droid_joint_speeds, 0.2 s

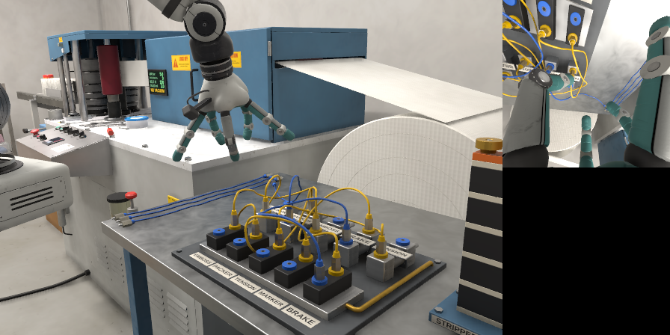R joints 44 4 125 20 41 -91, 427 -278 1011, 31 2 -95, 80 54 27, 74, tips 0 -44 146, 113 -37 129, 26 36 147, -27 38 148, -113 -37 129. Torso joints 654. Base. Camera -289 -756 1189, 82 50 -26, 51 -86 -3

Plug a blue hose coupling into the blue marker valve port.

[0.05, 0.02, 0.09, 0.65, -0.27, -0.50, 0.54, 0.000, 0.000, 0.000, 0.000, 0.000, 0.000, 0.000, 0.000, 0.000, 0.000, 0.000, 0.000, 0.000, 0.000, 0.000, 0.000, 0.000, 0.000, 0.00]
